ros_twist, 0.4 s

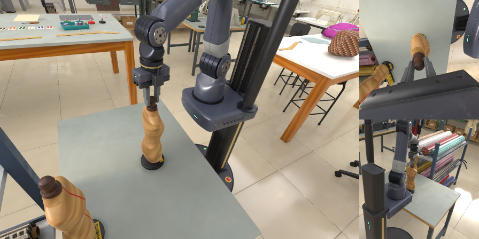R 399 113 1084, 0 0 -100, -97 -23 0, 27. Base. Camera 576 607 1448, -40 -65 -65, -89 45 9

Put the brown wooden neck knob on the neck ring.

twist: {linear: {x: 0.000, y: 0.000, z: 0.000}, angular: {x: 0.00, y: 0.00, z: -1.92}}
gripper: {position: 0.000}
cmd_vel: {linear: {x: 0.000, y: 0.000}, angular: {z: 0.000}}
